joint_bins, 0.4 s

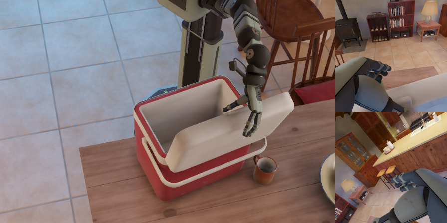R joints 154 35 94 108 63 3 67, 434 1 764, 41 91 -10, 89 -42 -16, 81, tips 13 -10 103, 18 89 104, 3 90 105, -11 90 102. L joints 145 39 -5 33 27 -44 19, 575 657 580, 63 -20 -75, -25 -97 6, 81, tips 13 11 103, 18 -89 104, 3 -90 105, -11 -90 102. Torso joints 806. Camera 1388 1081 1727, -48 -40 -78, -68 73 4

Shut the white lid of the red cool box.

128 127 128 128 128 128 128 255 128 128 128 128 128 128 128 128 128 128 128 128 123 126 118 121 130 112 126 255 128 128 128 128 128 128 128 128 128 128 128 128 128
